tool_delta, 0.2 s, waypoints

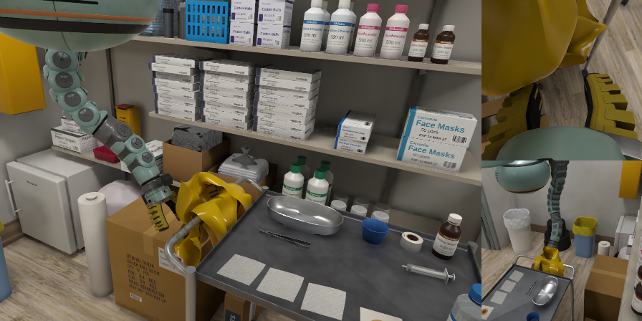R -159 513 752, 53 76 -37, -57 0 -82, 49. Camera 1348, 2 39 92, 100 -6 0

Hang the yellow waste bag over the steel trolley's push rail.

R474501479500500501499
